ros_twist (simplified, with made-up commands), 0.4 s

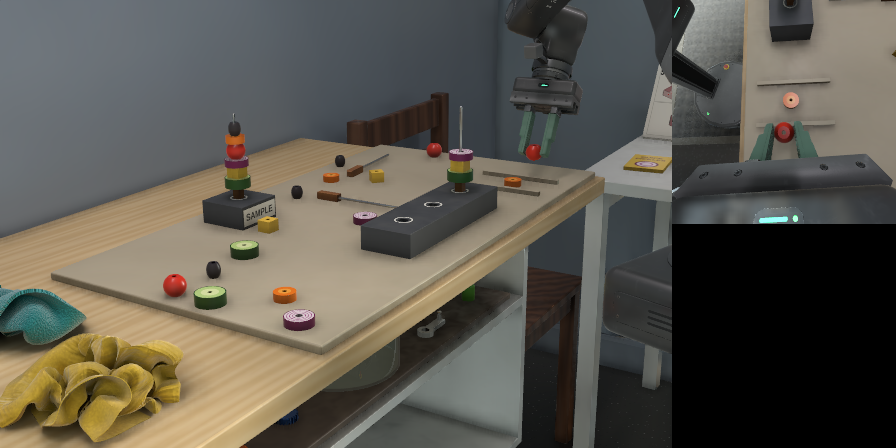R 538 -169 66, -17 47 -87, 94 34 0, 28. Base. Camera -524 1080 461, 75 -58 -31, -62 -79 -3

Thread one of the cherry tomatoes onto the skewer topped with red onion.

twist: {linear: {x: -0.030, y: 0.120, z: 0.184}, angular: {x: 0.00, y: 0.00, z: 0.00}}
gripper: {position: 0.027}
cmd_vel: {linear: {x: 0.000, y: 0.000}, angular: {z: 0.000}}
